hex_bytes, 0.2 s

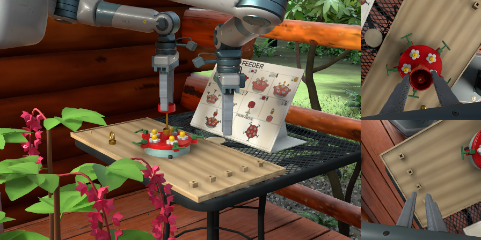R 132 413 1382, 1 100 1, -3 0 100, 22. L -42 396 1601, 0 100 -1, -23 -1 -97, 52. Camera 1292, 0 27 96, 100 0 0

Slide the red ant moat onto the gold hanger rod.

800800800800800800D418047F9801800800800AE4
